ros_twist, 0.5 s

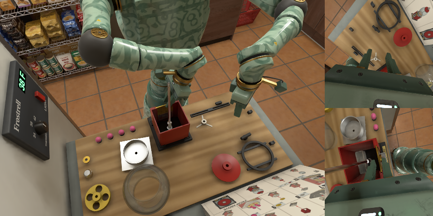R 368 -115 155, -1 -42 -91, -100 1 0, 18. L 522 94 215, 10 7 -99, 57 -82 0, 40. Base. Camera 788 -261 792, -53 15 -84, 34 94 -4

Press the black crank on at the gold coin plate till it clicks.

right_twist: {linear: {x: -0.009, y: -0.018, z: 0.207}, angular: {x: 0.01, y: -0.01, z: 0.15}}
right_gripper: {position: 0.018}
left_twist: {linear: {x: 0.034, y: 0.059, z: -0.133}, angular: {x: -0.48, y: 0.39, z: 0.97}}
left_gripper: {position: 0.033}
cmd_vel: {linear: {x: 0.000, y: 0.000}, angular: {z: 0.000}}
